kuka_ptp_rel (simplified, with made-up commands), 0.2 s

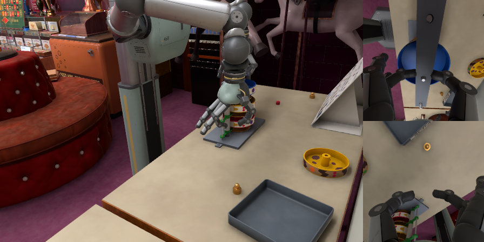R joints 117 40 -129 83 -72 22 -100, 593 -344 975, -2 -1 -100, -65 -76 2, 34, tips 0 -26 129, 23 102 129, 0 25 130, -23 102 129. L joints 121 6 -110 101 -67 27 4, 471 -33 1035, 0 -2 -100, 100 -1 0, 25, tips 0 23 128, 23 -79 145, 0 -20 130, -23 -78 145. Torso joints 729. Base. Camera 942 -1075 1385, -54 73 -43, 82 57 -6

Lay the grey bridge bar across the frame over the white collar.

R: PTP_REL {A1 -0.11, A2 -0.15, A3 -0.04, A4 -0.29, A5 0.02, A6 0.11, A7 -0.12}
R: GRIP(33.8)
L: PTP_REL {A1 -0.50, A2 -0.01, A3 -0.27, A4 0.03, A5 0.22, A6 -0.51, A7 -0.01}
L: GRIP(10.1)
